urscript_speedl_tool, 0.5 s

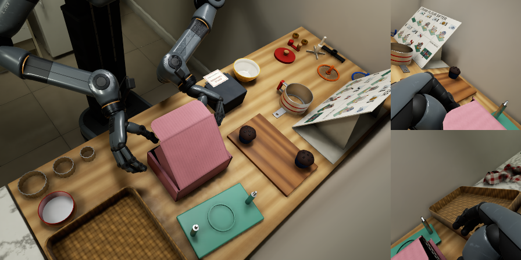R -42 692 380, 79 56 -24, -31 3 -95, 76, tips 17 0 123, 28 93 125, 6 93 124, -17 93 121. L 149 699 498, 19 53 -83, -97 -1 -23, 4, tips 17 -31 124, 24 -51 125, 6 -52 124, -14 -59 121. Base. Camera 819, 11 82 56, 99 -13 0

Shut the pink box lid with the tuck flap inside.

speedl(in_tool([0.112, 0.096, 0.056, 0.76, -0.42, -0.12]), a=5) # right
rq_move(52) # right
set_thumb([0.000, 0.000, 0.000]) # right
set_index([0.000, 0.000, 0.000]) # right
set_middle([0.000, 0.000, 0.000]) # right
set_ring([0.000, 0.000, 0.000]) # right
speedl(in_tool([0.000, 0.000, 0.000, 0.00, 0.00, 0.00]), a=5) # left
rq_move(255) # left
set_thumb([0.000, 0.000, 0.000]) # left
set_index([0.000, 0.000, 0.000]) # left
set_middle([0.000, 0.000, 0.000]) # left
set_ring([0.000, 0.000, 0.000]) # left
set_base([0.000, 0.000, 0.000])
